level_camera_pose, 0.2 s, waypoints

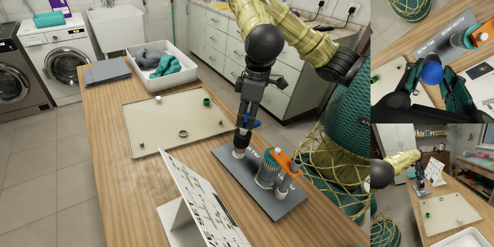R 180 416 478, 0 100 0, -38 0 -92, 46. Camera 612, -2 67 74, 100 3 0
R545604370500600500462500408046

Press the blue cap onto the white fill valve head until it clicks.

R545605370500600500462500408037
